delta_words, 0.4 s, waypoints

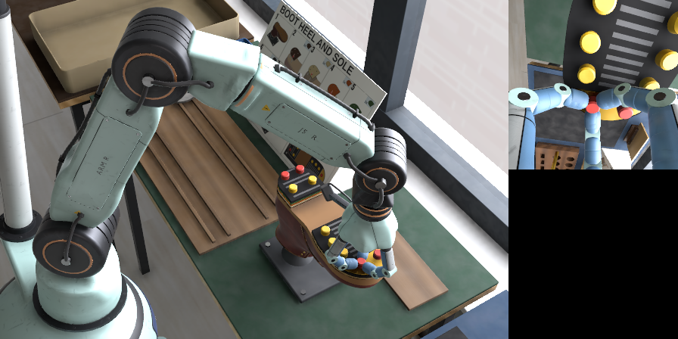R 187 921 667, 1 100 0, 97 -1 23, 11, tips 0 -14 131, 12 6 131, -12 6 132. Base. Camera 1947, 0 72 70, 100 -1 0

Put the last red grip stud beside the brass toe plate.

R down 1 tipaway 0 open 10t500495500i504502500m496502500 B500500500
